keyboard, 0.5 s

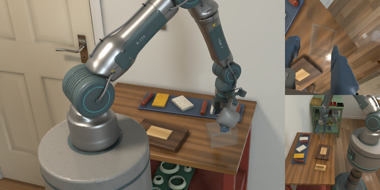R 234 1074 1417, 0 100 0, 15 0 -99, 83. Camera 1165, -4 54 84, 100 7 0

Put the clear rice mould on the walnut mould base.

> f25 w1
